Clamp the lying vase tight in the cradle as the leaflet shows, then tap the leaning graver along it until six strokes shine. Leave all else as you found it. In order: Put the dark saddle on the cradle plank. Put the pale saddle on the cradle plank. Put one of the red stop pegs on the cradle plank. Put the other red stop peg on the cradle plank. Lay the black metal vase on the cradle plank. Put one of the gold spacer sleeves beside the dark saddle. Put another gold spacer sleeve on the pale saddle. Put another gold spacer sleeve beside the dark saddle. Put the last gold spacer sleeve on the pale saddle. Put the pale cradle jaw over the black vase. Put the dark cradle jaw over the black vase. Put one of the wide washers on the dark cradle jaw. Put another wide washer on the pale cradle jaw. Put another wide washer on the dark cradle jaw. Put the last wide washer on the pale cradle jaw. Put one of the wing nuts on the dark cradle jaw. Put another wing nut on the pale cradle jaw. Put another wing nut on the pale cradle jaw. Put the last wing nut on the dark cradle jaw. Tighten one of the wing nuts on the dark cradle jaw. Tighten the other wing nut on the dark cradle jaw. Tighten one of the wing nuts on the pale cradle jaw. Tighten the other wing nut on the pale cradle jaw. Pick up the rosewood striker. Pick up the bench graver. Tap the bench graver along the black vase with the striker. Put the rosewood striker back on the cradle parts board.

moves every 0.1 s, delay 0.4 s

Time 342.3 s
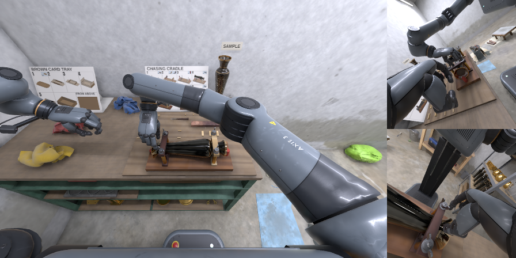C547 R461610333500600500491500400022t517521624i526577626m506544575r487541566e529554307 L402597331524597504405525483008t517471607i525436609m506456575r487460566e376532246 E500547

R513501485i500499500e524501504 L502499500
R505501483i500502501
R497501484i501505501
R490501488i501506501
R485500493i501507501
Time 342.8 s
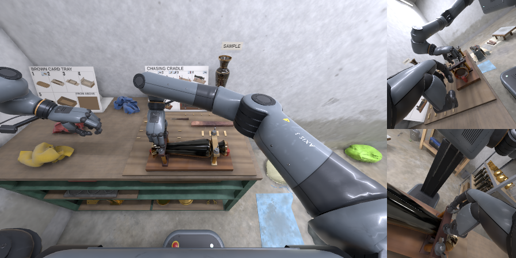C547 R468610332500600500491500400017t517521624i525566624m506544575r487541566e540554310 L402597331524597504405525483008t517471607i525436609m506456575r487460566e376532246 E500547

R482500499 L499500499
R482500505i501505501
R485500510
R488500515
R495500516
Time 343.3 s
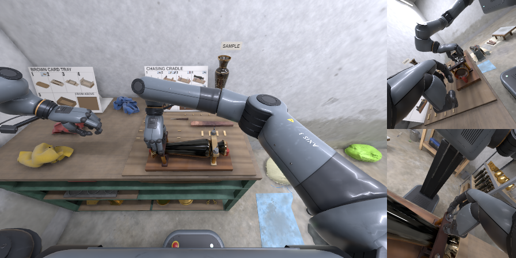C547 R466610326501600500491500400018t517522624i525568624m506544575r487541566e541554311 L402597331524597504405524483008t517471607i525436609m506456575r487460566e376532246 E500547

R502500515i500496500 L501500501
R504500510i500495499
Ri500493499
R501500501
Ri500494499
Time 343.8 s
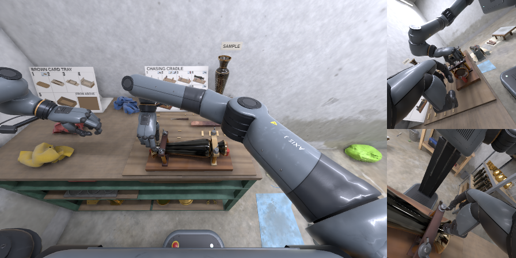C547 R460610331501600500492500400022t517522624i526577626m506544575r487541566e530554308 L402597331524597504405525483008t517471607i525436609m506456575r487460566e376531246 E500547

Ri500494499
R505500502
R511500504
R516500503i500496500
R518500498e524498507
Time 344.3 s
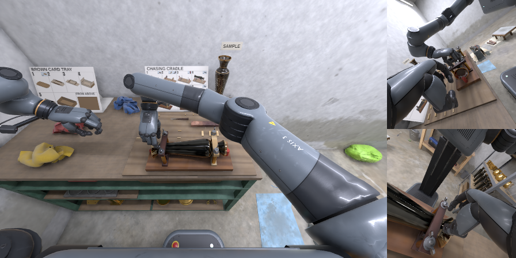C547 R461610333500600500491500400021t517521624i526573625m506544575r487541566e529554307 L402597331524597504405525483008t517471607i525436609m506456575r487460566e376531246 E500547

R517500492i500498500
R515500487
R509501484i500503500
R502501483i501505501
R494500486i501506501
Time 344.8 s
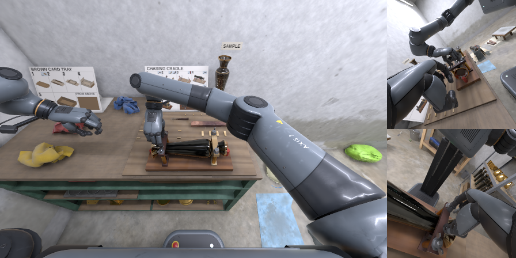C547 R466610334500600500491500400018t517521624i525568625m506544575r487541566e536554309 L402597331524597504405525483008t517471607i525436609m506456575r487460566e376531246 E500547

R488500492i501507501
R487500496i501506501
L499500500
Ri501504500
hold
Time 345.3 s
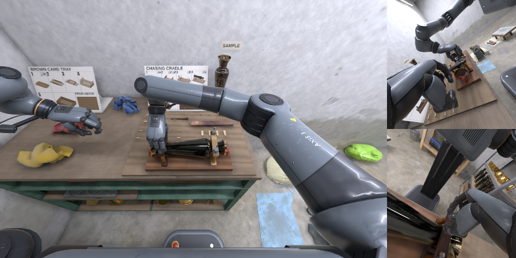C547 R469610327500600500491500400018t517522624i525567625m506544575r487541566e543554311 L402596331524597504405524483008t517471607i525436609m506456575r487460566e375531245 E500547

Rt500501500i500501500
R500500498500498501500t500505500i500496500
R500500496500495501500i499490500
R500500495500492500500t500505500i500495500
R499500494500492500500t500504500i500494500
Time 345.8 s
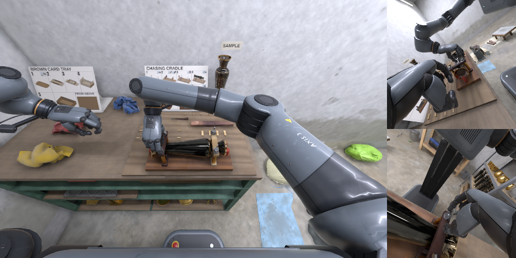C547 R466610326500600500492500400020t517522624i526573625m506544575r487541566e541554310 L402596331524597504405524483008t517471607i525436609m506456575r487460566e376531246 E500547

R499500496500494500500t500501499i500498499
R500500498t501506498i500495498m500500498r500500498
Rt501510498i499492498m500500497r500500497
Rt501510498i499491498
Rt501508498m500500497r500500497
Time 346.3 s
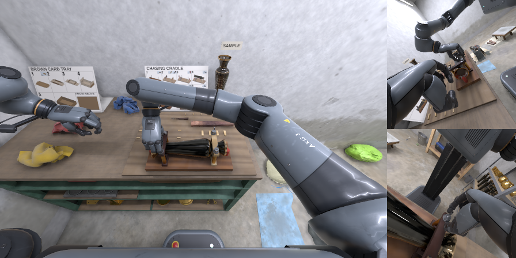C547 R465610324499600500501500400013t517525624i525566625m506544575r487541566e539555310 L402596331524597504405525483008t517471607i525436609m506456575r487460566e376531246 E500547

R500500500500505500500t501503500i500498500m500500497r500500497e504498501
R500500500500513500500t501501500i500500501m500500497e513497502
R501500501500518500500m500500497r500500497
R501500501500519500500t501500500r500501498
R500500501500519501500r500501500
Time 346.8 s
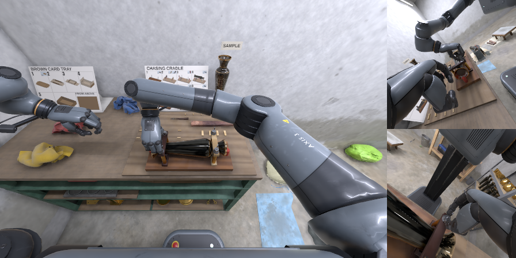C547 R465610323500600500504500400002t516532622i525558623m506544572r487541563e539555310 L402596331524597504405525483008t517471607i525436609m506456575r487460566e376531246 E500547

R500500501500519501500t501501500i500500499
R501500501500519500500i500501500m500500501r500500501
R500500501500519500500t501500501m500500502r500499501e519497501
R500500501500519500500t501499501i500502501r500499502
R500500501500519501500m500500502
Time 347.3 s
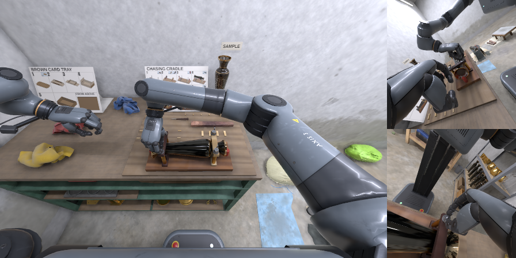C547 R465611324500600500474500403003t516532622i525559624m506544568r487541560e547555311 L402597331524597504405525483008t517471607i525436609m506456575r487460566e376532246 E500547

R500500501500519501500i500499500m500500502r500500502
R500500501500519501500t501499500i500501500m500500503r500500502
R500501501500519500500r500500502e517493499
R500500501500519500500t501499500i500502500
R500500501500519500500m500500501r500500501
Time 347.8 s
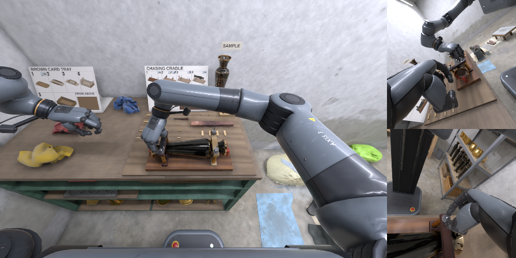C547 R465610324500600500442500419004t516532623i525561625m506544570r487541562e557554312 L402596331524597504405525483008t517471607i525436609m506456575r487460566e376531246 E500547

R500500501500520501500
R501500501500520501500m500500501r500500501
R500500501500519500500
R500500501500519500500t501499500
R500500502501519500500
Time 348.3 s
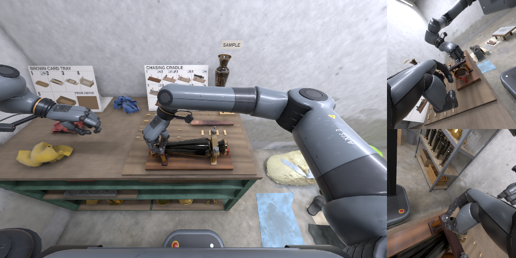C547 R466609324500600500417500444005t516531623i525561624m506544572r487541564e567550311 L402595331524597504405525483008t517471607i525436609m506456575r487460566e376531246 E500547

R500500502501519501500e509485497
R500500502500520501500
R501500502500520500500t501501500
R500500502500519500500t501502500i500500501m500500499r500500499
R500500503500519500500i500499500
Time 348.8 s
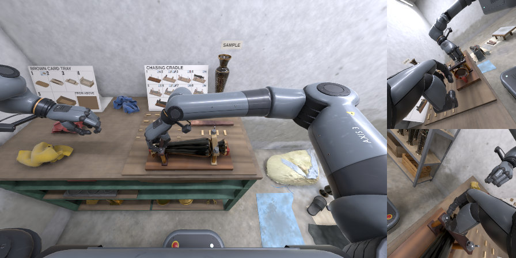C547 R466609324500600500403501476006t516530623i525561624m506544573r487541565e574546310 L402595331524597504405525483008t517471607i525436609m506456575r487460566e376531246 E500547

R501500503501520500500i500501500
R501500503501520500500
R501500503500520500500t503501500
R501500503500520500500
R501500503501521500500
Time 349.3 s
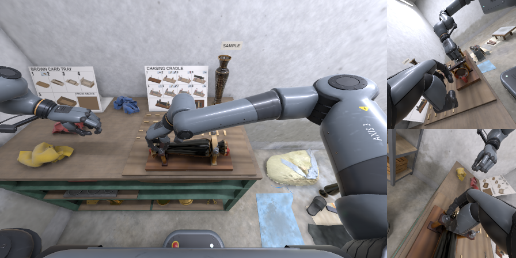C547 R466610324500600500401500511006t514530623i525560625m506544573r487541565e577541308 L402596331524597504405525483008t517471607i525436609m506456575r487460566e376531246 E500547

R502500503501520500500m500500501r500500501
R502500503501520500500
R502500504500521499500e494505503
R502500504500521499500e492503504
R502500504501521499500e490503504
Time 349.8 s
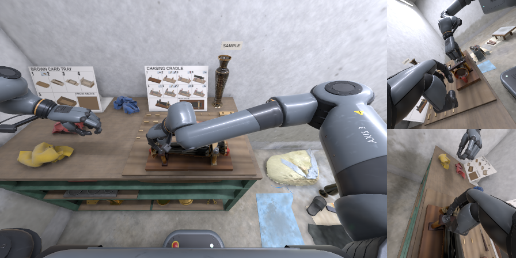C547 R466610324500600500411500545006t513529623i525561624m506544572r487541564e578545308 L402596331524597504405525483008t517471607i525436609m506456575r487460566e376531246 E500547

R503500504501521499500
R503500504501518499500
R503500504500513499500 L501500501
R504500504500510500500
R504500504501509500500
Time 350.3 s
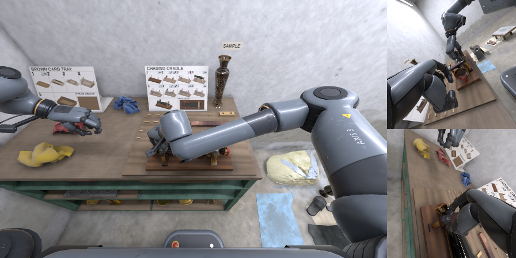C547 R467610324500600500431500573007t511529623i525561624m506544573r487541565e575548310 L402596331524597504405525483008t517471607i525436609m506456575r487460566e376531246 E500547

R503500504501509499500
R503500505500509499500
R504500505500509499500
R504500504500509499500
R504500504501509499500
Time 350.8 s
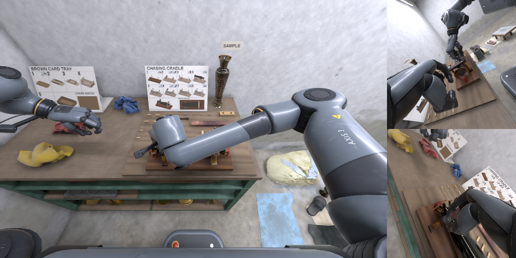C547 R467610323499600500448500585007t510529623i525561624m506544573r487541565e571550310 L402596331524597504405525483008t517471607i525436609m506456575r487460566e376531246 E500547

R504500504501509499500
R504500504500509499500
R504500504500509499500
R504500504500509499500
R501500501500499500500
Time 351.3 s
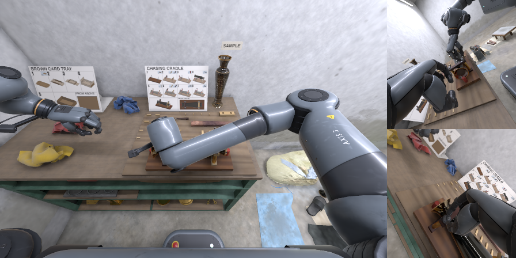C547 R467610323500600500458500591007t508528623i525561624m506544573r487541565e569551311 L402596331524597504405525483008t517471607i525436609m506456575r487460566e376531246 E500547

R501500501500496500500
hold
hold
R501500501
Li500500501
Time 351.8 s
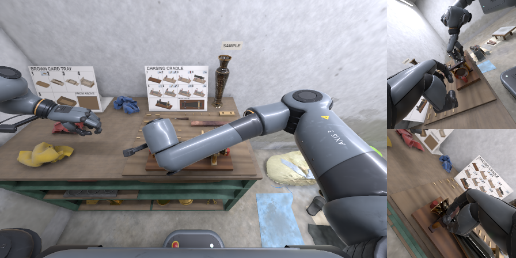C547 R467610323499600500464500593007t508528623i525561624m506544573r487541565e567551311 L402596331524597504405525483008t517471607i525436609m506456575r487460566e376531246 E500547

L500500500t500504506i501494508
Lt499517514i501480515
Lt500530515i503466514
L501500500t500534509i502470507
Lt501526501i502479499
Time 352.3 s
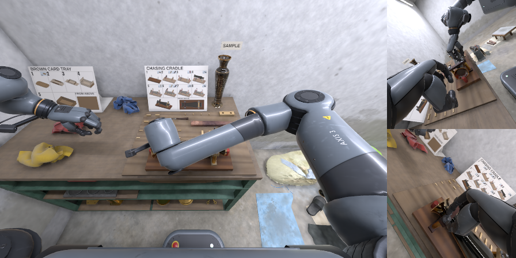C547 R466610323499600499462500593007t509529623i525561624m506544573r487541565e567552311 L402596331524597504405525483009t517471608i525436610m506456575r487460566e376531246 E500547

hold
hold
hold
Lt500501500
hold
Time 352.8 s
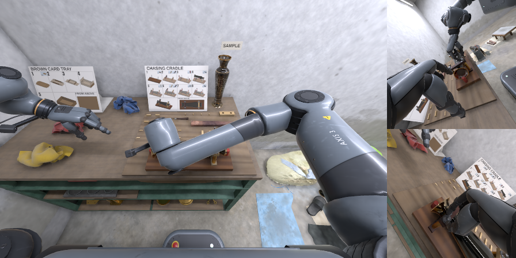C547 R467610323499600499462500593007t509529623i525561624m506544573r487541565e567552311 L402596331524597504405525483066t517509623i529397624m506456575r487460566e376531246 E500547

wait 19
R501500501500495500500t506502500i500502500 Lt500491502i499508502
R501500501500488500500t506500501i500504501m500500501r500500501 L500498501t500485502i499513502
R501499500500479500500t506496501i501507501e516493497 L502491501t500483501i499516501
R501495500500475500500t505493501i501509501m500500501 L507484502500499500500t500488500i499512500
R501480500500482500500t505493500i501509500m500500501 L522485505499492501500t500490500i499510500
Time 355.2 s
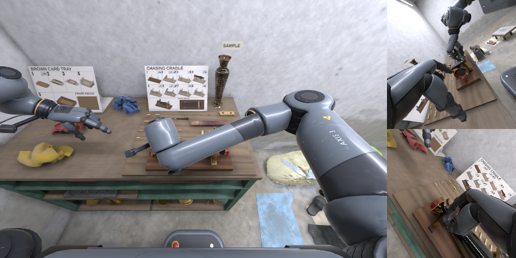C547 R467610323500600499461500592007t509529623i525561624m506544573r487541565e567552311 L402596331524597504405525483071t517513622i529395623m506456575r487460566e376531246 E500547

R504465501t503494500 L538490510498484503500t500488500i499511500
R518467506501498501500t501498500i500502500 L548498512498480503500t500485500i499511500
R534479512501497502500e538486484 L551505513498478503500i499511500
R545490517501497502500e548490478 L553508515498477504500t500499500i500502500
R549496519502497502500e546496474 L553508515498478504500t500496499i500506499m500500498r500500498
